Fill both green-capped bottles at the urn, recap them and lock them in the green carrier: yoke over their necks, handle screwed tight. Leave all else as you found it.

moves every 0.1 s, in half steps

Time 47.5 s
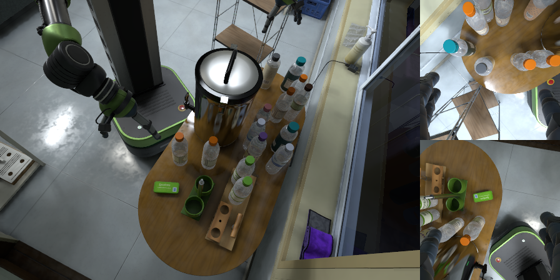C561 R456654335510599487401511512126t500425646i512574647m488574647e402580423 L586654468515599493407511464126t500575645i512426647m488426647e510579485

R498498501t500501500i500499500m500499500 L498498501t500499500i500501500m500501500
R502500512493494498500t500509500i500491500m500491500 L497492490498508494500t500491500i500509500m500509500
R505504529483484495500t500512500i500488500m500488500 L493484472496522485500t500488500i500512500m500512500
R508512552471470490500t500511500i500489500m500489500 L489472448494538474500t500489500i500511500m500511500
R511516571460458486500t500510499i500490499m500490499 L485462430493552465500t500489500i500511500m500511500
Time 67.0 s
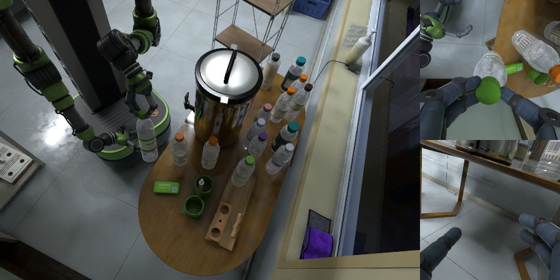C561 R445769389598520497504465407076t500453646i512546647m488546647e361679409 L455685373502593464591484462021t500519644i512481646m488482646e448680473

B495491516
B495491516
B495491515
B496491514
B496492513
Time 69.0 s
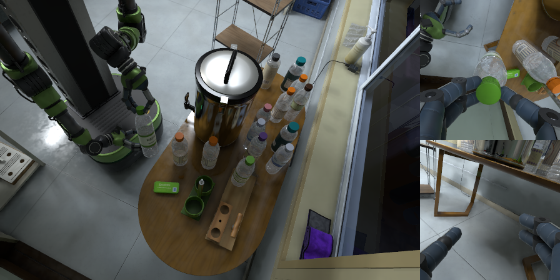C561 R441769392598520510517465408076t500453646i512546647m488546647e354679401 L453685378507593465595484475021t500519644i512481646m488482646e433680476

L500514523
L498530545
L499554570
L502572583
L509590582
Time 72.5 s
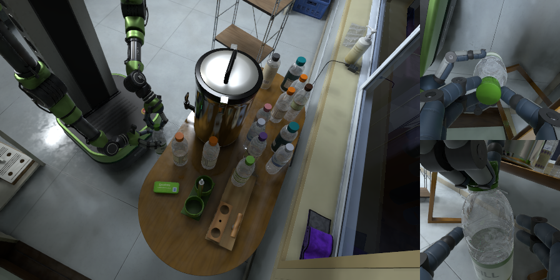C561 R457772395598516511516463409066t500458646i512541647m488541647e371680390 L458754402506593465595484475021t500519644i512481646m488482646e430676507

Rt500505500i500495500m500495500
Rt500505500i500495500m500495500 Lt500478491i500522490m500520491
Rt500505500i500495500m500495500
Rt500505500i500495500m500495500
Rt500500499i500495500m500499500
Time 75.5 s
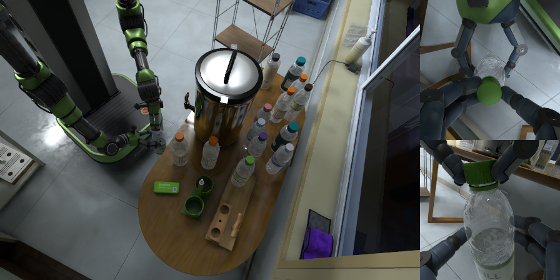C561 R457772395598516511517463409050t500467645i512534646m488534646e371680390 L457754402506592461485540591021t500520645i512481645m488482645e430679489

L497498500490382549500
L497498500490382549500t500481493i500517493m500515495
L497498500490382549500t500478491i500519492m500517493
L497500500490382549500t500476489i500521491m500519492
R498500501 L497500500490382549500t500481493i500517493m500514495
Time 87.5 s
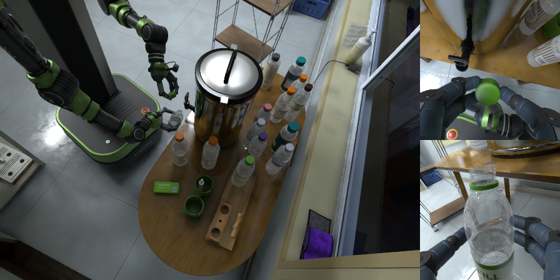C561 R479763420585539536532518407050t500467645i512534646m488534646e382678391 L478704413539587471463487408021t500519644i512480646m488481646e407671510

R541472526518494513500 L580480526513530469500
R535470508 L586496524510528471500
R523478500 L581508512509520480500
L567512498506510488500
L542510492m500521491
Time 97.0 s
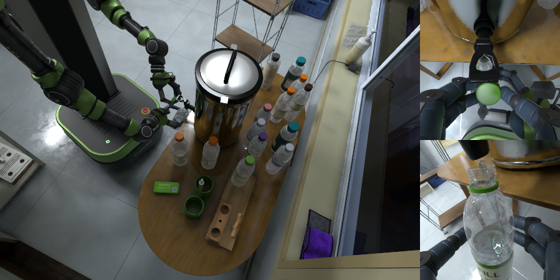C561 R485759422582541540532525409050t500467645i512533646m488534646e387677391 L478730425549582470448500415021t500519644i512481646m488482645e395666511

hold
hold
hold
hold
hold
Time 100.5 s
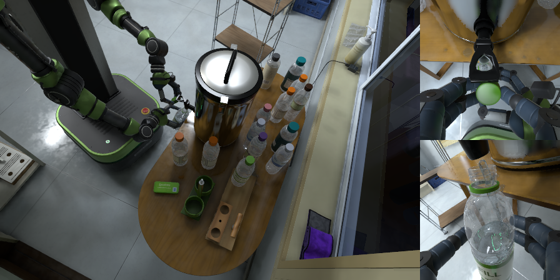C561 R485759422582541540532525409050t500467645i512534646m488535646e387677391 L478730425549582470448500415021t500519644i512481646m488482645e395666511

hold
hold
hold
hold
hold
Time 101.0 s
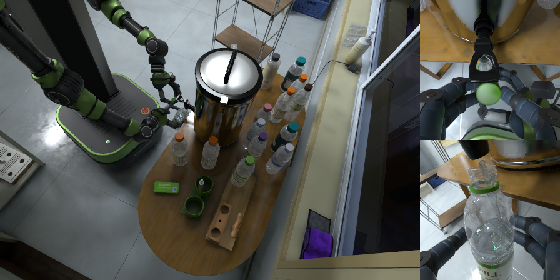C561 R485759422582541540532525409050t500467645i512534646m488535646e387677391 L478730425549582470448500415021t500519644i512481646m488482645e395666511

hold
hold
hold
hold
hold
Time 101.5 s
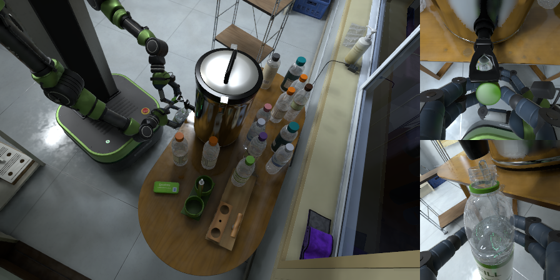C561 R485759422582541540532525409050t500467645i512534646m488535646e387677391 L478730425549582470448500415021t500519644i512481646m488482645e395666511

hold
hold
hold
hold
hold
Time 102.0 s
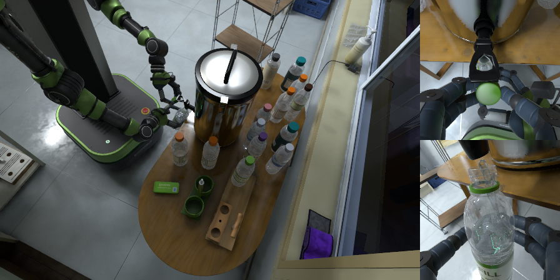C561 R485759422582541540532525409050t500467645i512534646m488535646e387677391 L478730425549582470448500415021t500519644i512481646m488482645e395666511

hold
hold
Lt500477490i500521491m500520491
hold
hold
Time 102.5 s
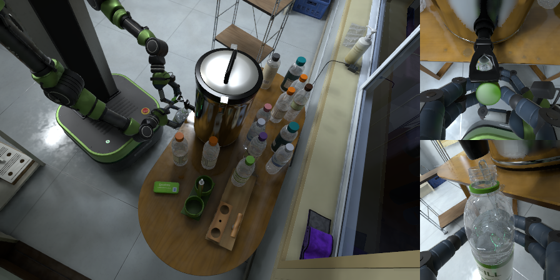C561 R485759422582541540532525409050t500467645i512534646m488535646e387677391 L478730425549582470448500415021t500519644i512481646m488482645e395666511

hold
hold
hold
hold
hold
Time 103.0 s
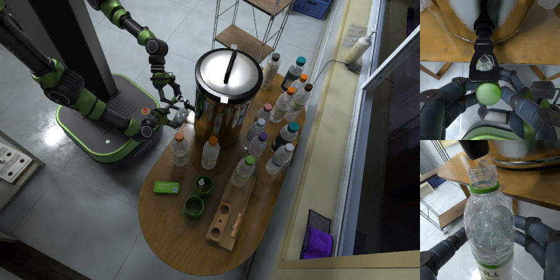C561 R485759422582541540532525409050t500467645i512534646m488535646e387677391 L478730425549582470448500415021t500519644i512481646m488482645e395666511

hold
hold
hold
hold
hold
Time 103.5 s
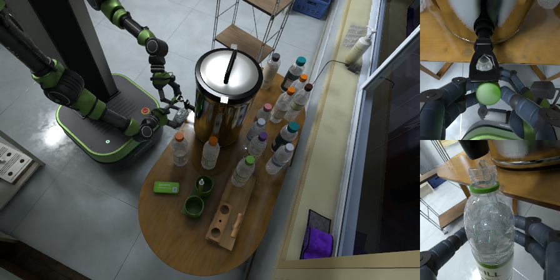C561 R485759422582542540532525409050t500467645i512534646m488535647e387677391 L478730425549582470448500415021t500519644i512481646m488482645e395666511

hold
hold
hold
L500494500
L500476497
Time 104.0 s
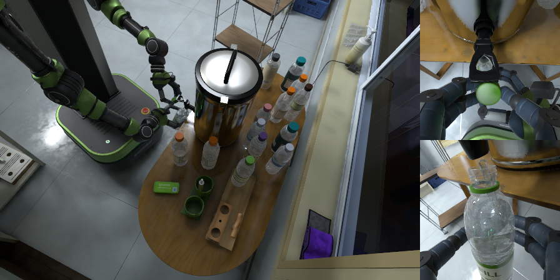C561 R485759422582542540532525409050t500467645i512534646m488535647e387677391 L478730425549582470448500415021t500519644i512481646m488482645e395666511

L502454493
L505446491
L511446491
L518456491
L522460490
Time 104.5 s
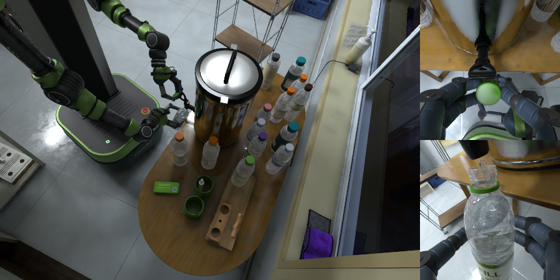C561 R485759422582541540532525409050t500467645i512534646m488535647e387677391 L480720423549582470448500415021t500519644i512481646m488482645e396667510

L530468486
L533474487
L527484489
hold
hold
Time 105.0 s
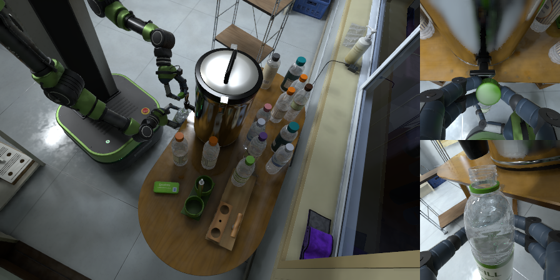C561 R485759422582542540532525409050t500467645i512534646m488535647e387677391 L486716420549582470448500415021t500519644i512481646m488482645e399670505

hold
L497498500
hold
hold
L498498501
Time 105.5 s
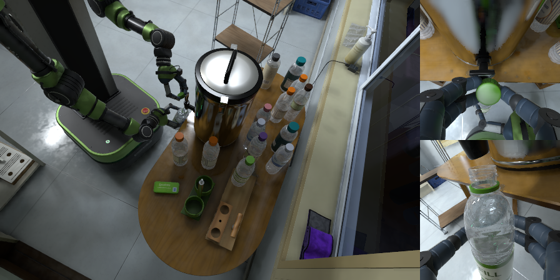C561 R485759422582542540532525409050t500467645i512534646m488535647e387677391 L486716420549582470448500415021t500519644i512481646m488482645e400670505

hold
hold
hold
hold
hold
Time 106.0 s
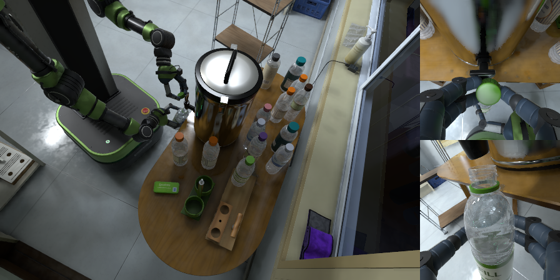C561 R485759422582542540532525409050t500467645i512534646m488535647e387677391 L486716420549582470448500415021t500519644i512481646m488482645e399670505

hold
hold
hold
hold
R485508504499500498500 L478498507498500501500
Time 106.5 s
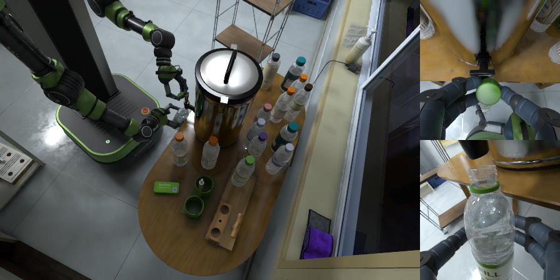C561 R485759422582541540532525409050t500467645i512534646m488535647e387677391 L486716420549582470448500415021t500519644i512481646m488482645e399670505

R470520504498500497500 L459498510498496504500
R455526492491502492500 L450510504494488512500
R453524473482504487500 L454524491491480520500
R455520459476508483500 L461536480488474527500
R457518452474508480500 L462542474488472530500
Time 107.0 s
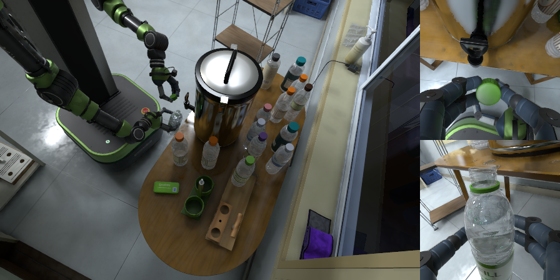C561 R476764418586539534531512406050t500467645i512534646m488535647e381678391 L476720420542586471459490409021t500519644i512481646m488482645e399667512

R456518451474508480500 L463542473488470530500
R456518451474508480500 L465544472488470530500
R456518451474508480500 L465542472487470531500
R457518450475508479500 L466544473487470531500
R457518450473508478500 L464544475487470531500
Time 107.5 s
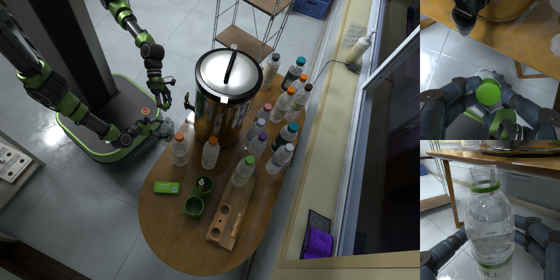C561 R467768407593530522526489404050t500467645i512534646m488534647e372679392 L469730414527592471485475404021t500519644i512481646m488482645e406669516

R457520450473508478500 L464544475488470530500
R457520452473508478500 L463544473487472531500
R460518453475508482500 L463542473487472531500
R468514459479506483500 L466544473487470531500
R474510467483506488500 L467546475490472529500
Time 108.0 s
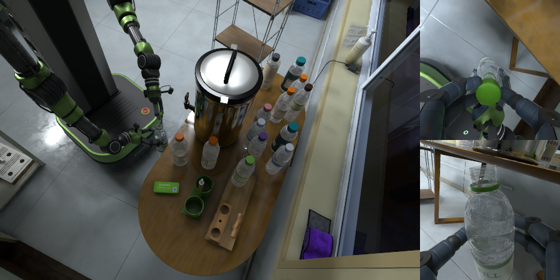C561 R459772397597520513519469407050t500467645i512534646m488534647e370680391 L461740408512594467513466407021t500519644i512481646m488482645e413670516

R483506482488504492500 L473548476490478523500
L481544479492484516500
L490530485
R500498500
hold
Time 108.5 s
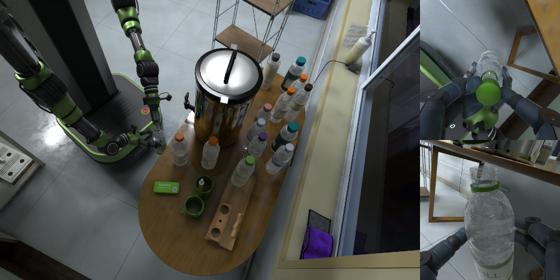C561 R458773395598518510516465408050t500467645i512534646m488534647e371680390 L458747404506593464525464410021t500519644i512481646m488482645e417672514

L500500500500500500500
hold
hold
hold
hold
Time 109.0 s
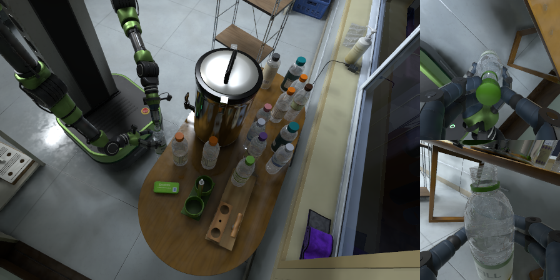C561 R458773395598518510516465408050t500467645i512534646m488534647e371680390 L458747404506593464525464410021t500519644i512481646m488482645e417672514

hold
hold
hold
hold
hold
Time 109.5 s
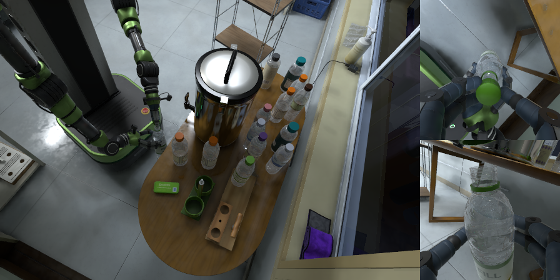C561 R458773395598518510516465408050t500467645i512534646m488534647e371680390 L458747404506593464525464410021t500519644i512481646m488482645e417672514

hold
L497514493502500496500
L498530484503498495500
L498540481
L500536484502500496500
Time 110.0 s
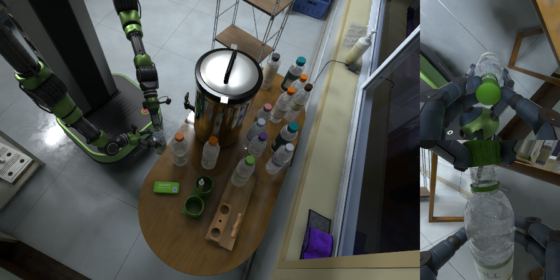C561 R458773395598518510516465408050t500467645i512534646m488534647e371680390 L458752402509594466525465410021t500519644i512481646m488482645e420673512

L501524492502512493500
L500510497503524490500
L500502500503534488500
L497500500503538488500t500476490i500520492m500519493
R500496500 L496500498502540486500
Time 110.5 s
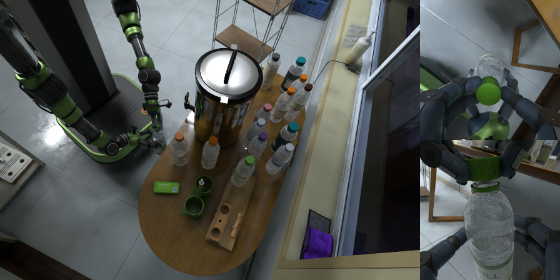C561 R458773395598518510516465408050t500467645i512534646m488534647e371680390 L458754401509594466507466406021t500519644i512481645m488482645e420674509

L496500498502540486500
L499500498503550482500
L497500500507576474500
L497500500511604463500
L496502498512622457500
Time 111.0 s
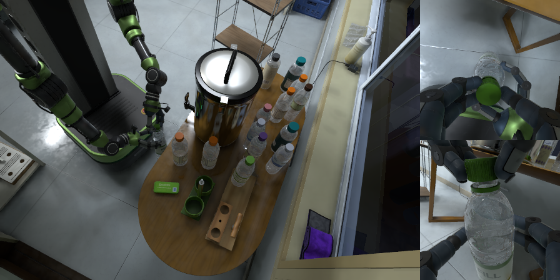C561 R458773395598518510516465408050t500467645i512534646m488534647e371680390 L457754401510594466460473413021t500519644i512481645m488482645e418675504

L496502498512628454500
L496502501512628454500
L497502502513628456500
L498502504513628456500
L500500503515628455500
